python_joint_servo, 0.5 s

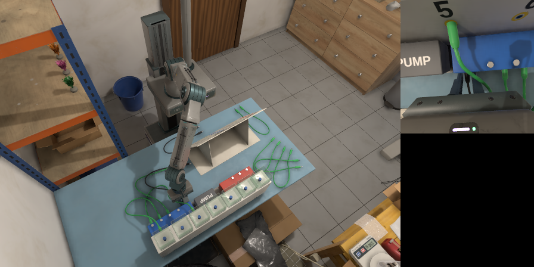R joints 11 61 -32 75 52 45 -61, 672 -301 46, 28 0 -96, 0 -100 0, 20. Torso joints 510. Base. Camera 1020 -444 1266, -45 29 -84, 52 85 2
arm.servo_j([0.185, 1.057, -0.562, 1.302, 0.914, 0.788, -1.068])
arm.gripper.move(0.020)
torso.move(0.510)
base.move(0.000, 0.000, 0.000)

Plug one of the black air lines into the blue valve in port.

arm.servo_j([0.228, 0.816, -0.495, 1.570, 0.961, 0.747, -1.391])
arm.gripper.move(0.017)
base.move(0.000, 0.000, 0.001)
